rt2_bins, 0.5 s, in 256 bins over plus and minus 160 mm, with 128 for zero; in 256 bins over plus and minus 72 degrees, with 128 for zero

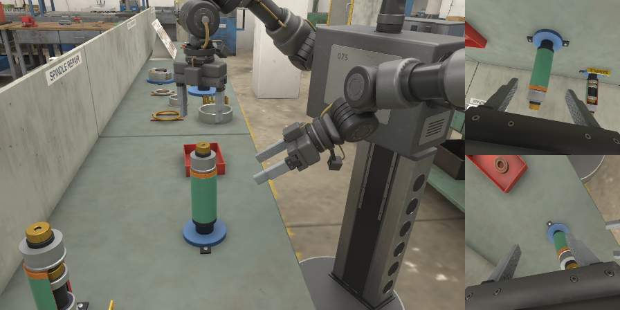R 543 -113 1080, 1 0 -100, -58 81 0, 81. L 497 65 1009, 64 -52 -57, 63 78 0, 84. Base. Camera 909 569 1353, -50 -75 -44, -84 55 2

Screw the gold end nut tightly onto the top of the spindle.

0 115 102 128 128 128 139 68 128 128 128 128 128 128 59 128 128 128
